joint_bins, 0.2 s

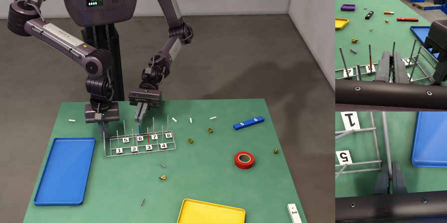R joints 90 16 -111 67 -72 8 -28, 563 -107 21, -1 -2 -100, -17 -99 2, 4. L joints 7 21 -36 101 2 -16 -159, 593 12 85, 85 -48 -19, -49 -87 0, 5. Torso joints 751. Base. Camera 1650 -211 944, -76 23 -61, 30 95 -1

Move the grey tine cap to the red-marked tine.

128 128 128 128 128 128 128 1 128 128 128 128 128 128 128 0 128 128 128 128
